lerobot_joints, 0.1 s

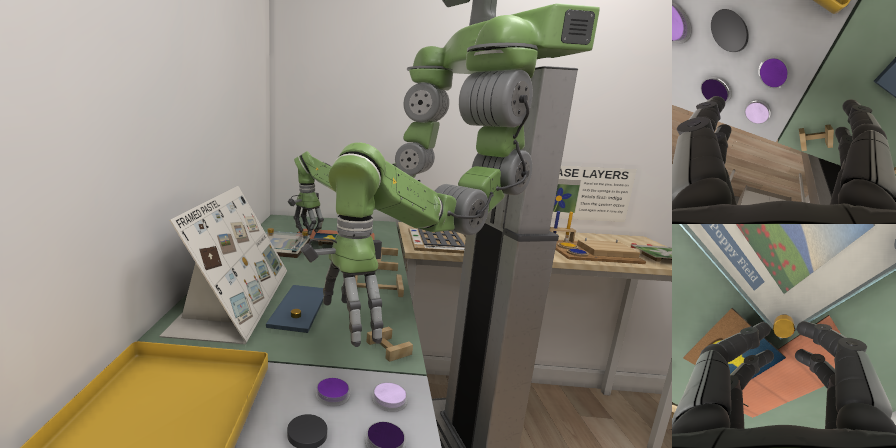R joints 39 8 22 81 118 145 134, 403 -486 50, -6 -5 -100, 61 -79 0, 29, tips 19 -22 147, 18 23 147, -18 21 146, -18 -21 146. L joints 31 -23 76 61 63 -152 133, 411 393 139, 0 0 -100, 17 -98 0, 126, tips 18 74 147, 18 -74 147, -18 -74 147, -18 74 147. Torso joints 738. Base. Camera 549 1036 478, -16 -95 -26, -99 15 4
{"right_j1.pos": 39.4, "right_j2.pos": 7.6, "right_j3.pos": 22.2, "right_j4.pos": 80.5, "right_j5.pos": 117.8, "right_j6.pos": 144.8, "right_j7.pos": 133.5, "right_grip.pos": 23, "right_thumb_x.pos": 18.5, "right_thumb_y.pos": -22.4, "right_thumb_z.pos": 146.8, "right_index_x.pos": 18.4, "right_index_y.pos": 22.6, "right_index_z.pos": 146.9, "right_middle_x.pos": -18.4, "right_middle_y.pos": 21.1, "right_middle_z.pos": 146.0, "right_ring_x.pos": -18.4, "right_ring_y.pos": -20.9, "right_ring_z.pos": 145.9, "left_j1.pos": 30.6, "left_j2.pos": -23.2, "left_j3.pos": 76.3, "left_j4.pos": 61.5, "left_j5.pos": 63.4, "left_j6.pos": -151.8, "left_j7.pos": 132.7, "left_grip.pos": 100, "left_thumb_x.pos": 18.4, "left_thumb_y.pos": 74.0, "left_thumb_z.pos": 146.6, "left_index_x.pos": 18.4, "left_index_y.pos": -74.1, "left_index_z.pos": 146.5, "left_middle_x.pos": -18.4, "left_middle_y.pos": -74.1, "left_middle_z.pos": 146.5, "left_ring_x.pos": -18.4, "left_ring_y.pos": 74.1, "left_ring_z.pos": 146.5, "t1.pos": 737.9, "forward.pos": 0.0, "left.pos": 0.0, "turn_left.pos": 0.0}

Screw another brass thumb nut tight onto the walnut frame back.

{"right_j1.pos": 39.4, "right_j2.pos": 6.4, "right_j3.pos": 24.4, "right_j4.pos": 79.1, "right_j5.pos": 121.9, "right_j6.pos": 139.5, "right_j7.pos": 109.2, "right_grip.pos": 23, "right_thumb_x.pos": 18.5, "right_thumb_y.pos": -22.3, "right_thumb_z.pos": 146.8, "right_index_x.pos": 18.4, "right_index_y.pos": 22.3, "right_index_z.pos": 146.9, "right_middle_x.pos": -18.4, "right_middle_y.pos": 22.1, "right_middle_z.pos": 146.3, "right_ring_x.pos": -18.4, "right_ring_y.pos": -21.9, "right_ring_z.pos": 146.2, "left_j1.pos": 30.6, "left_j2.pos": -23.2, "left_j3.pos": 76.3, "left_j4.pos": 61.5, "left_j5.pos": 63.4, "left_j6.pos": -151.8, "left_j7.pos": 132.7, "left_grip.pos": 100, "left_thumb_x.pos": 18.4, "left_thumb_y.pos": 74.0, "left_thumb_z.pos": 146.6, "left_index_x.pos": 18.4, "left_index_y.pos": -74.1, "left_index_z.pos": 146.5, "left_middle_x.pos": -18.4, "left_middle_y.pos": -74.1, "left_middle_z.pos": 146.5, "left_ring_x.pos": -18.4, "left_ring_y.pos": 74.1, "left_ring_z.pos": 146.5, "t1.pos": 737.9, "forward.pos": 0.0, "left.pos": 0.0, "turn_left.pos": 0.0}
